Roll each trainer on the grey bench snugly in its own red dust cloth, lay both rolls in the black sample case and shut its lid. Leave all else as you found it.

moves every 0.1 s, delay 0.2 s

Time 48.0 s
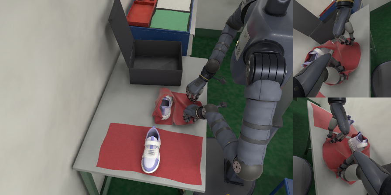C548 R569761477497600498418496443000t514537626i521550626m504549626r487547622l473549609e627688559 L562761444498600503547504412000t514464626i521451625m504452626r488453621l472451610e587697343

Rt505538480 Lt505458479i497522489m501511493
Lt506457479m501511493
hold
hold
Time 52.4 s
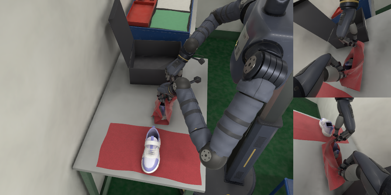C548 R535733483500600500418500443000t513541624i521551626m502548625r487547622l473549609e600680563 L525729451500600500548501412000t514460626i522449626m506450626r488453621l472451610e556693353

R479516503 L484511502e496501505
R483517503 L488511502
R488515503 L492510501
R492512502 L495508501
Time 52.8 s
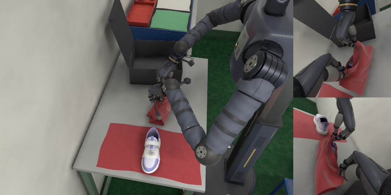C548 R525738485500600499418500443000t513541624i521551626m502548625r487547622l473549609e595682560 L516733452500600500548500412000t514460626i522449626m506450626r488453621l472451610e554693355

R496509501501500500500 L498505501500500500500
R498506500 L499503500
hold
hold
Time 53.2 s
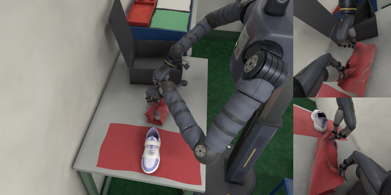C548 R522743485500600500418500443000t513541624i521551626m502548625r487547622l473549609e594683558 L514736452500600500548500412000t514460626i522449626m506450626r488453621l472451610e554693356

hold
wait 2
R499500501t505530485i498482492m502494497r500503500l499503500 L498500500t505465483i497518491m499509494r499497501l499497500
R497500501t503509495i500500499m501508500r499511501l497513502 L497500500t502488495i499500499m498494499r499488501l498490501
R495499501t502483500i500521501m501520501r498529502l498525501 L495500501t501516500i500479501m498480501r498470502l499473501
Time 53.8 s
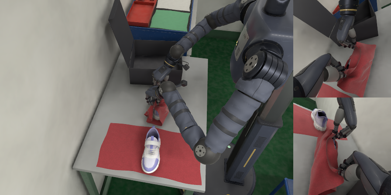C548 R521744485500600500418500443000t513541624i521551626m502548625r487547622l473549609e594683558 L514736452500600500548500412000t514460626i522449626m506450626r488453621l472451610e554693356

R494499501t501472500i500525500m500529501r499528500l500526500 L494499502t501524500i500476500m499473500r499470501l500474500
R492498502t501470501i499522499m501521500r501519499 L492498502t501529499i499479499m500478499r501482499
R489498502t500485500i499513498m501512499r502508498l502509499 L489498502t500519499i499488499r502494498l502491498
R485498503t500496500i500505499l502505499 L485499503t500512498l501495499
